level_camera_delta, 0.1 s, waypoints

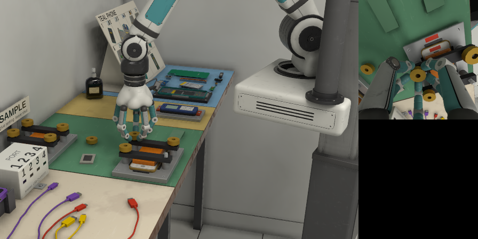R -109 586 1337, 0 100 0, 0 0 -100, 33, tips 0 -25 146, 22 -8 145, 14 19 145, -15 20 146, -24 -8 146. Base. Camera 654, 1 37 93, 100 -3 0

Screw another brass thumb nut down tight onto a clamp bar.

R500500500500424500499t500500500i500500499m499500500r500500500l500500500 B500500500
